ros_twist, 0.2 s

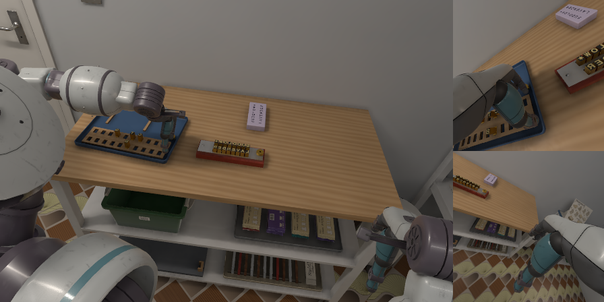R 469 -596 237, 0 0 -100, 100 0 0, 119, tips 21 -13 152, 30 130 154, 6 130 155. L 719 102 47, -13 -5 -99, -93 -34 14, 43, tips 21 -14 153, 21 -101 155, 9 -55 93. Base. Camera 20 -418 831, 67 27 -69, 43 -90 6

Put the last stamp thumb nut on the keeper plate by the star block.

right_twist: {linear: {x: 0.000, y: 0.000, z: 0.000}, angular: {x: 0.00, y: 0.00, z: 0.00}}
right_gripper: {position: 0.119}
right_thumb: {thumb_x: 0.000, thumb_y: 0.000, thumb_z: 0.000}
right_index: {index_x: 0.000, index_y: 0.000, index_z: 0.000}
right_middle: {middle_x: 0.000, middle_y: 0.000, middle_z: 0.000}
left_twist: {linear: {x: 0.001, y: 0.000, z: -0.013}, angular: {x: 0.00, y: 0.00, z: 0.00}}
left_gripper: {position: 0.042}
left_thumb: {thumb_x: 0.000, thumb_y: 0.000, thumb_z: 0.000}
left_index: {index_x: 0.000, index_y: 0.000, index_z: 0.000}
left_middle: {middle_x: 0.000, middle_y: 0.000, middle_z: 0.000}
cmd_vel: {linear: {x: 0.000, y: 0.000}, angular: {z: 0.00}}
